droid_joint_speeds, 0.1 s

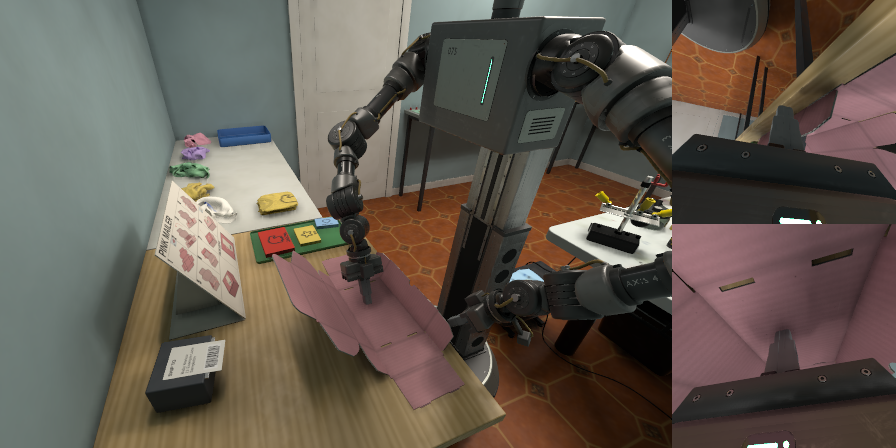R joints 53 -4 -102 59 -41 -12 51, 427 119 18, -3 43 -90, -100 -4 1, 0. L joints 20 66 -91 111 0 -13 23, 264 288 45, 27 -53 -80, 94 32 11, 0. Torso joints 904. Base. Camera 730 684 667, -29 -80 -53, -94 35 0

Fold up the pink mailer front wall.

[0.07, -0.22, 0.00, -0.63, -0.04, 0.39, -0.21, 1.00, 0.58, -0.12, 0.04, -0.52, -1.03, 0.69, -0.05, 1.00, 0.000, 0.000, 0.000, 0.00]
